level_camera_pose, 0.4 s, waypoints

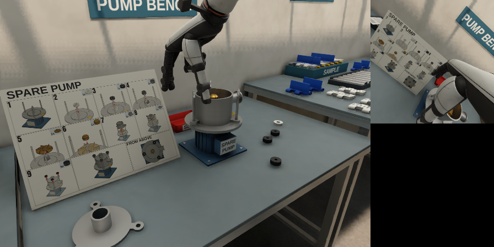R -3 182 630, 1 100 0, -63 0 78, 136, tips 21 -13 176, 34 146 178, 9 146 178, -14 57 94, -31 55 85. Base. Camera 426, -1 41 91, 100 1 0
R499546407501600500437500578136t500500500i500500500m500500500r500500500l500500500 B500500500

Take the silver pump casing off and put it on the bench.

R519536432501600500440501580136t500500501
